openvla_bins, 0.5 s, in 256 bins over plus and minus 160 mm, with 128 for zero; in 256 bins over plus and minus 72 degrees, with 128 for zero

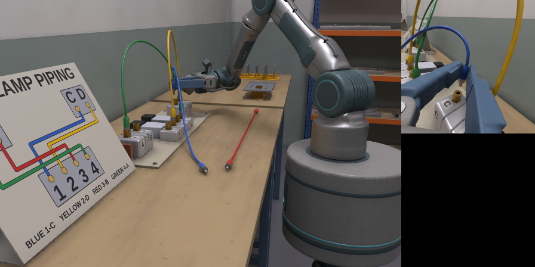R -99 -181 1451, -85 15 -51, -53 -23 82, 13. Base. Camera 374, 0 -96 -28

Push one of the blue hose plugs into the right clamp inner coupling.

129 130 129 128 128 128 0 128 128 128
